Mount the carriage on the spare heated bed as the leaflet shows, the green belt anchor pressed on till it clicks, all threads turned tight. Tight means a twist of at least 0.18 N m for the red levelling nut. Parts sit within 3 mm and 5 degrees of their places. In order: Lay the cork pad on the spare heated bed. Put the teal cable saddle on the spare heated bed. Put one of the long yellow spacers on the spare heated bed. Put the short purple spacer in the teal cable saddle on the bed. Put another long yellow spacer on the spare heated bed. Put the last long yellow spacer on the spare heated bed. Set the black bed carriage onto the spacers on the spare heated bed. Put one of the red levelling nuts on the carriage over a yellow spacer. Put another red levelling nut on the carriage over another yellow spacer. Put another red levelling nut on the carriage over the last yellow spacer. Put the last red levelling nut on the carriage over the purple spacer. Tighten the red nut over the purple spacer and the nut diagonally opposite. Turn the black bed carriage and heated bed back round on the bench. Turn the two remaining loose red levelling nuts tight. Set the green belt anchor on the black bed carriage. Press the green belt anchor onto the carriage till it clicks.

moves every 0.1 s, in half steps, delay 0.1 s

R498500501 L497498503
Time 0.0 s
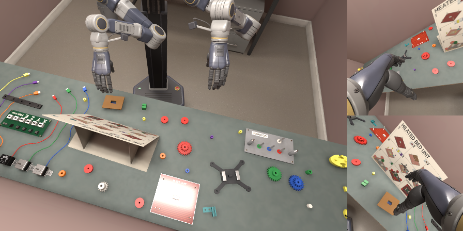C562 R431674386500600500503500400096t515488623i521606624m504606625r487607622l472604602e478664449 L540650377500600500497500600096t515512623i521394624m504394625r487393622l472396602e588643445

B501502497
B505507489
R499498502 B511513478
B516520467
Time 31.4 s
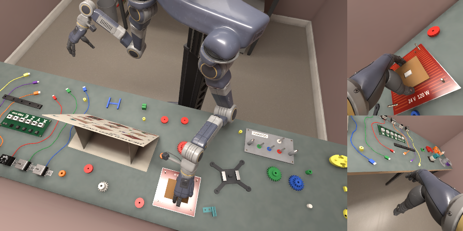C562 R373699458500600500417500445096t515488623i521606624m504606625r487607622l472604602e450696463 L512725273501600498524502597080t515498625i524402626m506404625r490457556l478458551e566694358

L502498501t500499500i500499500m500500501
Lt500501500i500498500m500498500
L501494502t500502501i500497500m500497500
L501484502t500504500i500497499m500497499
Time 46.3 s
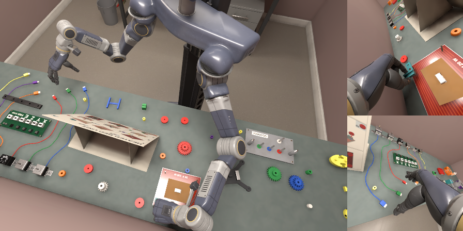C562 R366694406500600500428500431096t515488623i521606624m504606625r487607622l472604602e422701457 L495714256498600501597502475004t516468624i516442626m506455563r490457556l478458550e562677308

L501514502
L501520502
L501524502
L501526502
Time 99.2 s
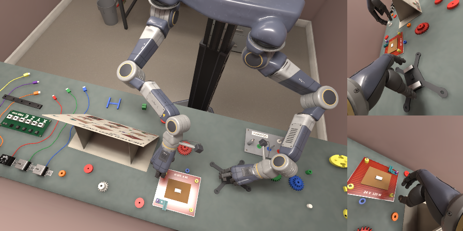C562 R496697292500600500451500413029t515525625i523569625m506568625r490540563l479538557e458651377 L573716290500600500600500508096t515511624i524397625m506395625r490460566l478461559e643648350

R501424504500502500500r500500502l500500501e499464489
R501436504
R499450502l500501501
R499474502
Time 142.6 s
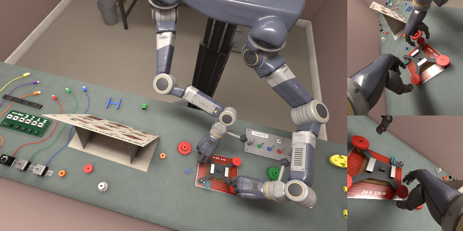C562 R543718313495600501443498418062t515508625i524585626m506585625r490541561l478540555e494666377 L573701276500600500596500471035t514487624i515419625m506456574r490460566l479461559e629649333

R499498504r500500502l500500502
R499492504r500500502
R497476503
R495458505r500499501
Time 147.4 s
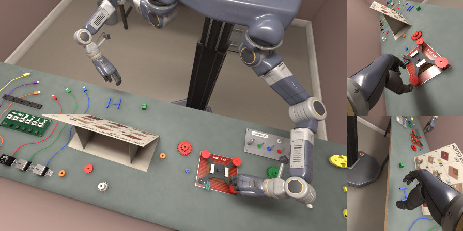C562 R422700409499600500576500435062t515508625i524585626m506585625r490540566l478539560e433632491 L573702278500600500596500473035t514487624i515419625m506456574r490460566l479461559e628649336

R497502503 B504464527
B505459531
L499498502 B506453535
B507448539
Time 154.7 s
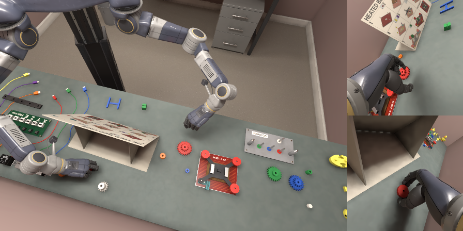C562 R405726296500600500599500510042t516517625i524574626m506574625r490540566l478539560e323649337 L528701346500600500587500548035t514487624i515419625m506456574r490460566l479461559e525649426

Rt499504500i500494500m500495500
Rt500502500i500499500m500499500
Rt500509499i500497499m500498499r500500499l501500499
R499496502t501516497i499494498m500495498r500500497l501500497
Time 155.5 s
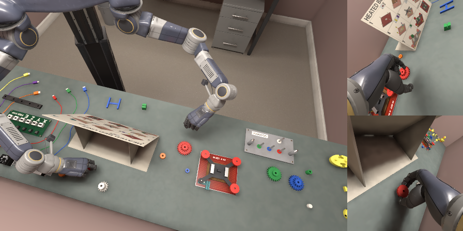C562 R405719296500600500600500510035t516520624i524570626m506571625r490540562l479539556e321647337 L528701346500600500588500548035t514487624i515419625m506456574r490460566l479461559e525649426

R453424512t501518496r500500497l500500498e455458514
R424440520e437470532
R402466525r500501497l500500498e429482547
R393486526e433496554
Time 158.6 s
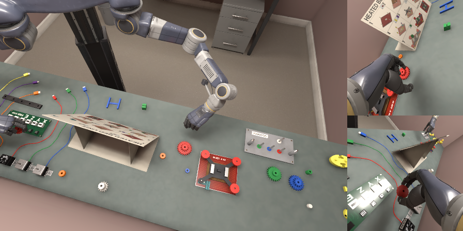C562 R328701335500600500600500507035t516520624i524570626m506570625r490543556l478541551e280633401 L528701346500600500588500548035t514487624i515419625m506456574r490460566l479461559e527650427

B482540488
B478547486
B476553484
B474556483
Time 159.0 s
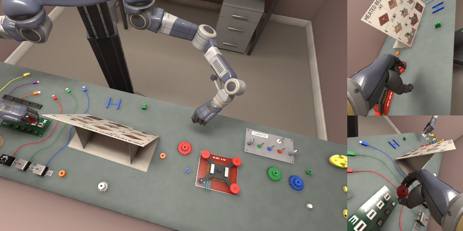C562 R339700350500600500600500504035t516520624i524570626m506570625r490543556l478541551e292632417 L539701354500600500589500545035t514487624i515419625m506456574r490460566l479461559e540650434

B474558483
B474558483
B475556483
B476552484
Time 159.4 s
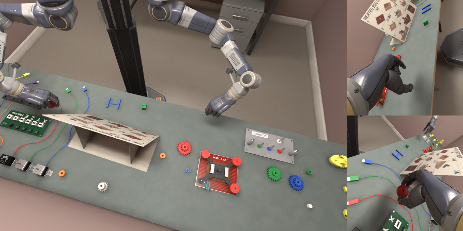C562 R356700371500600500600500498035t516520624i524570626m506570625r490543556l478541551e313633440 L556701364500600500592500540035t514487624i515419625m506456574r490460566l479461559e562650445

B479546486
B482538488
B486529491
B491520494
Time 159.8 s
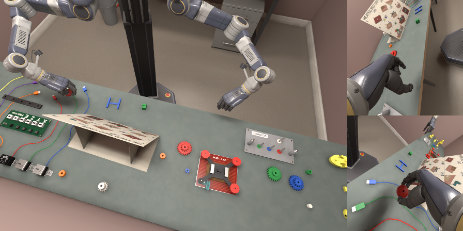C562 R373700389500600500600500493035t516520624i524570626m506570625r490543556l478541551e334633461 L572702373500600500593500536035t514487624i515419625m506456574r490460566l479461559e582650453

B496510497
B500504498
B503507497
B505514493
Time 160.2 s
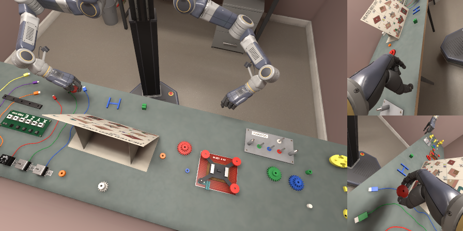C562 R375700392500600500600500492035t516520624i524570626m506570625r490543556l478541551e336633463 L575701374500600500594500535035t514487624i515419625m506456574r490460566l479461559e584650453

B507522490
B509530487
B511537484
B513542481
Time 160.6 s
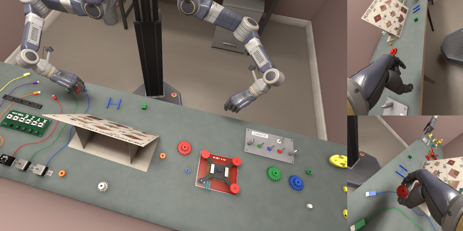C562 R381700392500600500599500490035t516520624i524570626m506570625r490543556l478541551e345632465 L580701369500600500595500532035t514487624i515419625m506456574r490460566l479461559e593650448

B515546479
B517550476
B519555474
B520559473
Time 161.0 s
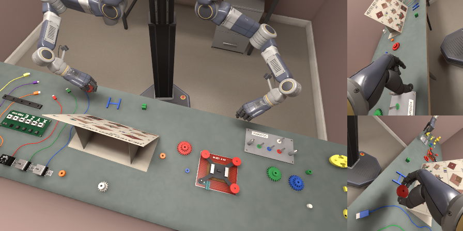C562 R399700393500600500598500482035t516520624i524570626m506570625r490543556l478541551e371633469 L595701355500600500597500525035t514487624i515419625m506456574r490460566l479461559e617650431

B521562471
B522564470
B522566470
B522566470
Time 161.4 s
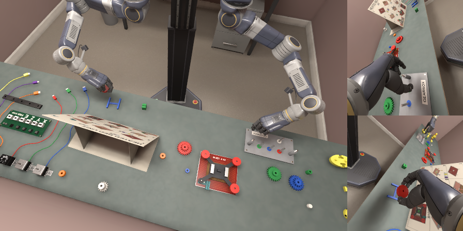C562 R418700393500600500597500474035t516520624i524570626m506570625r490543556l478541551e392633471 L611701339500600500598500517035t514487624i515419625m506456574r490460566l479461559e635650416

B523566469
B523566469
B522564470
B521562471
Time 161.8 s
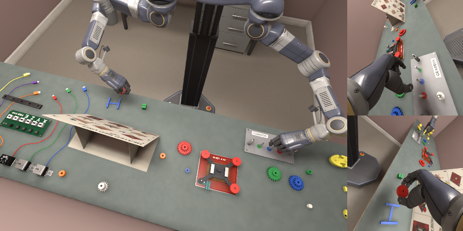C562 R440700391500600500594500465035t516520624i524570626m506570625r490543556l478541551e422633470 L627701319500600500600500508035t514487624i515419625m506456574r490460566l479461559e658650393

B520559473
B518556474
B517551476
Rt502518496i498489497m500491497 B515546479
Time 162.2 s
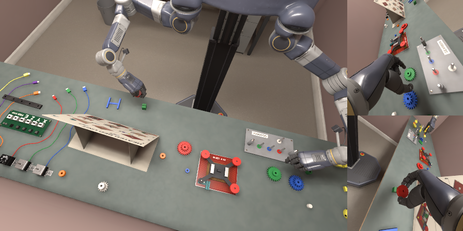C562 R460700387500600500591500458035t516520624i524570626m506570625r490543556l478541551e449633468 L640701299500600500600500499035t514487624i515419625m506456574r490460566l479461559e677650370

B514541481
B512535484
B509529487
B507522490
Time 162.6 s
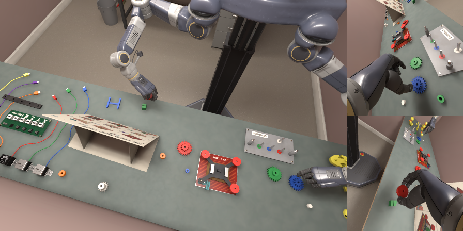C562 R473700383500600500588500452035t516520624i524570626m506570625r490543556l478541551e467632464 L648702285500600500600500493035t514487624i515419625m506456574r490460566l479461559e689650354

B505515492
B503508496
hold
hold
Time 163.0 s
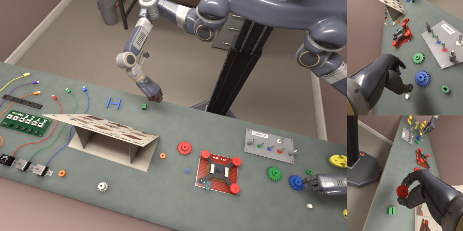C562 R479700381500600500587500450035t516520624i524570626m506570625r490543556l478541551e474632463 L651702279500600500600500491035t514487624i515419625m506456574r490460566l479461559e694650347

hold
hold
hold
R514500479500506500500
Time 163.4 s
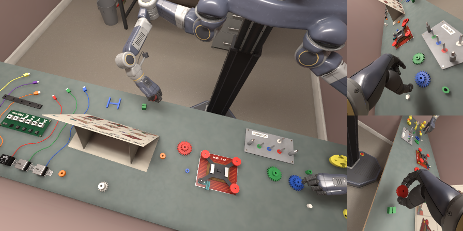C562 R478700382500600500587500450035t516520624i524569626m506570625r490543556l478541551e474632463 L650701279500600500600500491035t514487624i515419625m506456574r490460566l479461559e694650347

R526500457500512500500
R537502440500516500500
R545502427500520500500e475500454
R550502418500524500500e473494449
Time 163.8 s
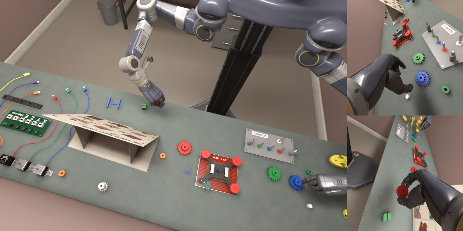C562 R483700373500600500583500444035t516520624i524569626m506570625r490543556l478541551e472634458 L651701279500600500600500491035t514487624i515419625m506456574r490460566l479461559e694650347

R553502415498526501500e473494439
R553502415498524501500e474492430
R553500415498524499500e475488418
R553502415498526499500
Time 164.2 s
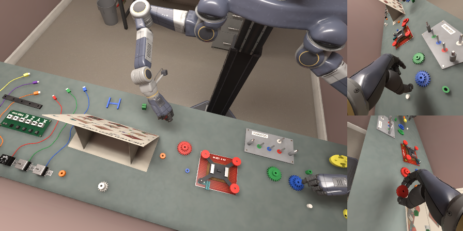C562 R494701354500600500571501430035t516520624i524569626m506570625r490543556l478541551e466632445 L651701279500600500600500491035t514487624i515419625m506456574r490460566l479461559e694649347

R553502415498526499500
R553502413498524499500
R553502413499524502500e497468385
R551502414499526502500e509466384 Le499496498
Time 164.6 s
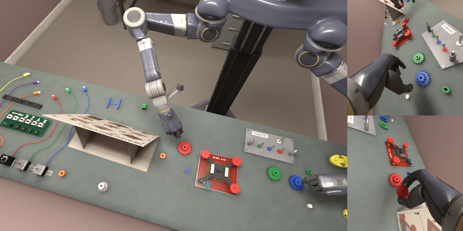C562 R506702335500600500556500417035t516520624i524569626m506570625r490543556l478541551e462628424 L651701279500600500600500491035t514487624i515419625m506456574r490460566l479461559e694650347

R551500413498526499500e519476387
R551502414498524499500e529486390
R551502414500524500500e535500396
R551502414500526500500
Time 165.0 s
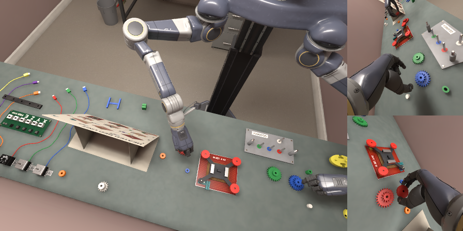C562 R518703315500600500540500409035t516520624i524569626m506570625r490543556l478541551e466622399 L651701279500600500600500491035t514487624i515419625m506456574r490460566l479461559e694649347

R551502414498526501500
R551504414498526501500
R548506418498526499500e560516417
R540520430498522499500t500519496
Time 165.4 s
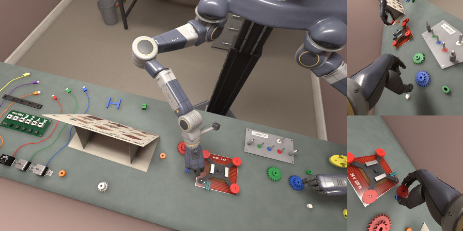C562 R530704295500600500522500403035t516520624i524569626m506570625r490543556l478541551e476626379 L651701279500600500600500491035t514487624i515419625m506456574r490460566l479461559e694649347

R531532446500518500500
R516540471500512500500
R505540491
R498526501
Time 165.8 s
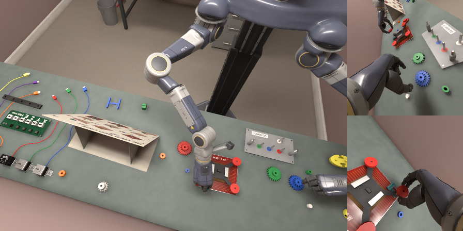C562 R537711283500600501509501400035t515520624i524569625m506570625r490543556l478541551e488633367 L651701279500600500600500491035t514487624i515419625m506456574r490460566l479461559e694650347

hold
hold
hold
hold
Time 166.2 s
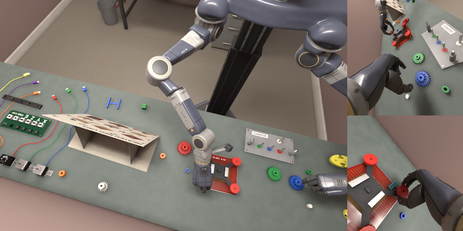C562 R537714283500600500509500400035t515520624i524569625m506570625r490543556l478541551e488634367 L651701279500600500600500491035t514487624i515419625m506456574r490460566l479461559e694650347

hold
hold
R497498503
hold
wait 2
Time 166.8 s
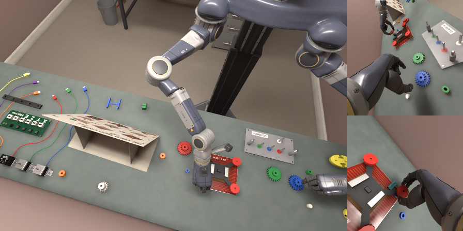C562 R537713283500600500509500400035t515520624i524569625m506570625r490543556l478541551e488634367 L651701279500600500600500491035t514487624i515419625m506456574r490460566l479461559e694650347

R499504502498500501500
R499510502495500503500
R499512504497500503500t502519496
R497512503
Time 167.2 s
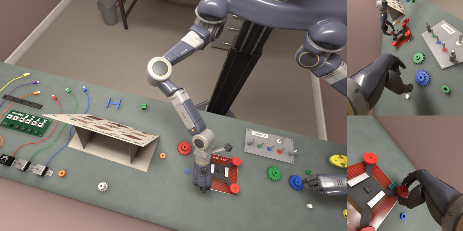C562 R537715283499600498509498400035t515520624i524569625m506570625r490543556l478541551e488635367 L651701279500600500600500491035t514487624i515419625m506456574r490460566l479461559e694650347

R499512502e507504498
R499514502e507504498
hold
hold
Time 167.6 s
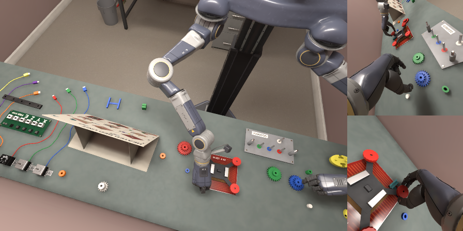C562 R537718283498600498509499400035t516519624i524569625m506569625r490543556l478541551e489636366 L651701279500600500600500491035t514487624i515419625m506456574r490460566l479461559e694649347

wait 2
Lt501502501i500496501m500500504
Lt500510501i503488501m499495522
Lt500518500i505482500m499472544
Lt500520498i506483499m500449543
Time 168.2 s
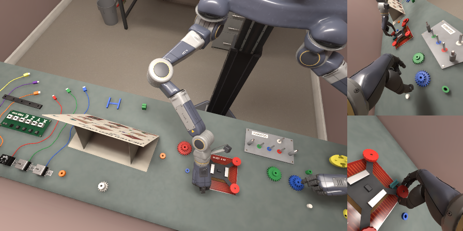C562 R537718283498600498509499400035t516519625i524569625m506569625r490543556l478541551e489636366 L651701279500600500600500491041t515491625i516414626m505456583r490460566l479461559e694649347

Lt501515497i503490498m501450524
Li504494498m501465505
Lt500503499m501484500
Lt500501500
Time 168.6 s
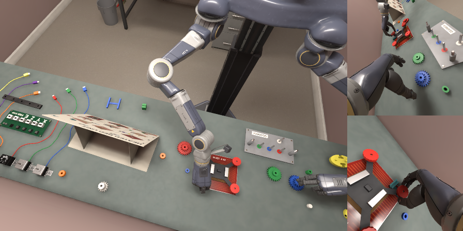C562 R537718283498600498509499400035t516519625i524569625m506569625r490543556l478541551e489636366 L651701279500600500600500491096t515512623i522396625m506401625r490460566l479461559e694649347

Li500499500
Lm500499500
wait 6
Rt502513498i499494499m500495499 Lt500489502i500510501m500506500
Rt500503500i500499500m500499500 Lt500483502i500516502m500512500
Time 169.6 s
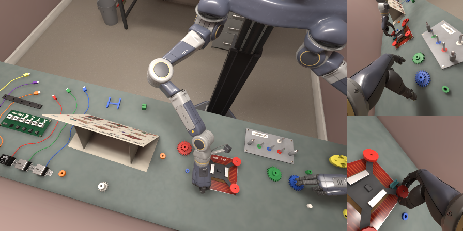C562 R537718283498600498509499400035t516519625i524569625m506569625r490543556l478541551e489636366 L651701279500600500600500491096t515513623i524394624m506394625r490460566l479461559e694649347

R499498502t500499500i500501500m500501500 Lt500485501i500514501m500512500
Rt500498500i500502500m500502500 Lt500489500i500511500m500512500
Rt500497500i500503500m500503500 Lt500490500i500510500m500512500
R499498504t500496500i500507500m500506500r500500501l500500501 Lt500494500i500503500m500511500
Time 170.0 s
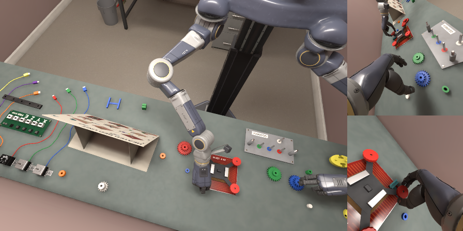C562 R537718283498600498509498400040t516516625i524571626m506571625r490543556l478541551e489636366 L651701279500600500600500491066t515493625i524414626m506410625r490460566l479461559e694649347

Rt500494500i500509500m500509500r500497503l500500503 Lt500496500i500504500m500505500
Rt500497500r500498506l500499503 Lt500499500i500500499m500500499
Rt500500499r500500504l501498505 Lt500494499i500504499m500502499r500500499l500500499
Rt500501500r500500503l500499503 Lt500501500i500501500m500501500r500500501l501500500
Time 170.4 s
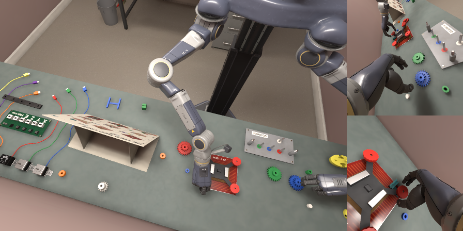C562 R537718283498600498509498400053t515511625i524580626m506580626r490541559l478541554e489636366 L651701279500600500600500491056t515488625i523418626m506417625r490460566l479461559e694649347

Rr500500502l500500503 Lt500495499i500504500m500504500r500500499l500500499
Rr500500502l500500502 Lt500502500i500500501m500501500r500500501l500500501
Rr500500502 Li500499500
Rr500500502l501500501
R499498502500496500500l501500501 L492498506500498500500
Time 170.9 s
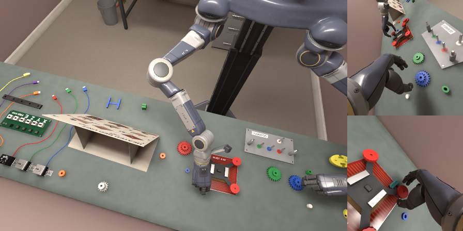C562 R537718283498600498509498400053t515512625i524580626m507581626r490541564l478540558e489636366 L651701279500600500600500491052t515486624i524420626m506420625r490460566l479461560e694649347

R499496504500484500500r500499501 L472498513500490500500
R497496503501474498500r500499501l500499501 L446500522500482500500
R497498503501470498500 L425502531500476500500e506518522
R499498504500470500500 L409502535500470500500e507516521
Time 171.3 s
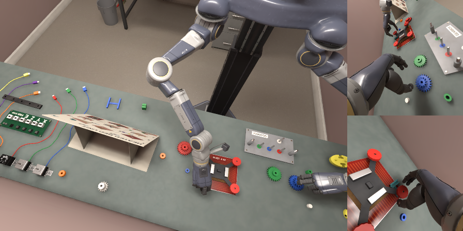C562 R537717283499600499519499402053t515512625i524580626m507581626r490540566l479539559e488635367 L645702281500600500600500498053t515487624i524419625m506419625r490460567l479461560e695651350

R499498504502470501500 L404502538498468499500e504514516
R499498502502470499500 L399502541500466500500
R499498502501468498500 L399502541499466502500
R499500504500472500500 L398502540499466502500
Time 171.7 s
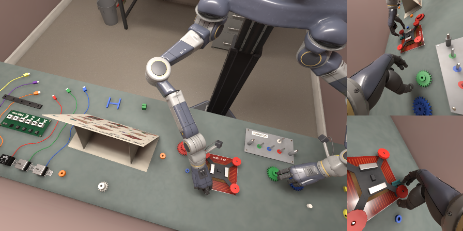C562 R537717283499600500541500409053t515512625i524580626m506581626r490540566l478539560e487637368 L624702289501600500598499522053t515487624i523419625m506419625r490460567l479461560e696654353

R499498504500484500500 L398502540500466500500e481502472
L399502541500466500500
L400502539499466502500
L402506537499466502500
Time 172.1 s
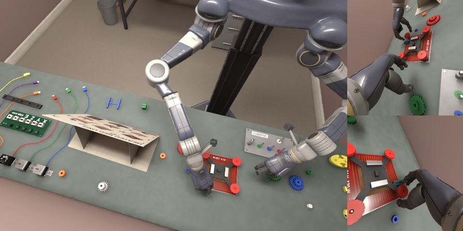C562 R537717283500600500553500415053t515512625i524580626m506581626r490540566l478539560e487641370 L599703298500600500587500548053t515487624i523419625m506419625r490460567l479461560e689657346

L414516534500468500500
L432524527500474500500
L460536518500484500500
L483538508e481518501
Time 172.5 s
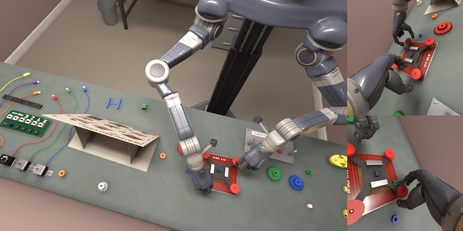C562 R536717283500600500553500415053t515512625i524580626m506581626r490540566l478539560e487641370 L583707304500600500576500564053t515487624i523419625m506419625r490460567l479461560e679664341

L497522503
hold
hold
L499498502
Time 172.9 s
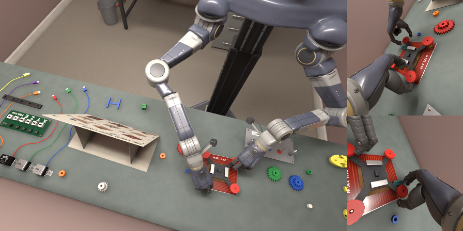C562 R537717283500600500553500415053t515512625i524580626m506581626r490540566l478539560e487641370 L580712305500600500575500567053t515487624i523419625m506419625r490460567l479461560e676666342

hold
Re503520503
Re504538509
Re506550514
Re511552513
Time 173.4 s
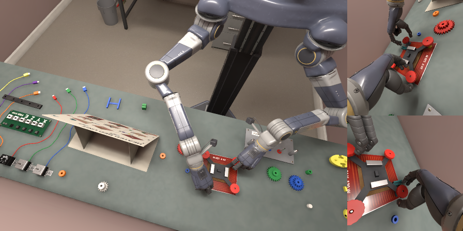C562 R537717283500600500553500415053t515512625i524581626m506581626r490540566l478539560e487645371 L580712305500600500575500567053t515487624i523419625m506419625r490460567l479461560e676667341

Re513548512
R499500502e514540508
hold
hold
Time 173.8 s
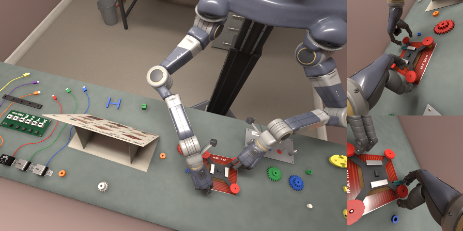C562 R537717283500600500553500415053t515512625i524581626m506581626r490540566l478539560e489655374 L580712305500600500575500566053t515487624i523419625m506419625r490460567l479461560e676666342

hold
Rt500501500i500499500m500499500 L499506502t500498500i500501500
Rt500506499i499497499m500497499r500500499l500500499 L499514502t500492500i500504500m500503500r500500498l500500499
R501500504t500503500i500497500m500497500r500500501l501500500 L499518504t500497500i500501500m500501500r500500499
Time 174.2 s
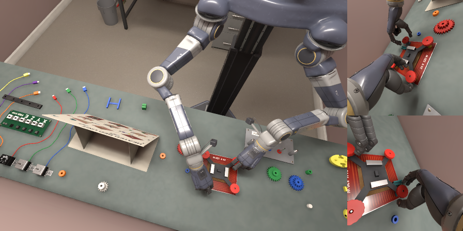C562 R537717283500600500553500415052t515513625i524580626m506580626r490540566l478539560e489656374 L580713305500600500575500566052t515486624i523420625m506419625r490460566l479461560e676667342

Rt500504500i500497500m500497500r500501500 L499516504t500492499i500504500m500504500r500500498l500500498
R499502502t499500500i500500501m500499500r500500501 L499512502t500502500i500501500m500501501r500500501l500500501
L499510502
Ri500501500 L501510502
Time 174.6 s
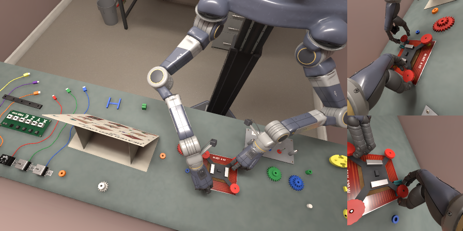C562 R536718283500600500553500415046t515517624i524578626m506577625r490540566l479539560e489656374 L580716305500600500575500566044t515482624i523423625m506422625r490460566l478461559e676668343

Rt500499500 L501506502
L499502502
L499500502
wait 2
R501498504500502500500t500505500i500494500m500495500 Lt500495500i500505500m500506500
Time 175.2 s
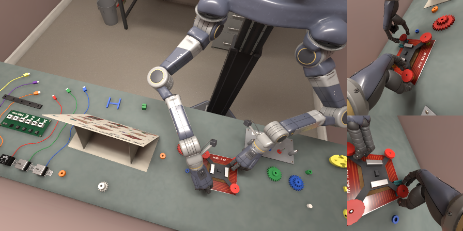C562 R537718283500600500553500415047t515516624i524578626m506577625r490540566l479539560e489656374 L580718305500600500575500566047t515484624i524423625m506422626r490460566l478461560e676669343

L501500502500502500500
R501500502500502500500t500505500i500494500m500495500 L501500504500504500500i500505500m500506500
R501500502500504500500t500499500i500494500m500495500 L499498502t499500500i500505500m500506500
R501500502500504500500t500503500i500498500m500499500 L499498502500502500500t500497500i500501500m500503499l501500499
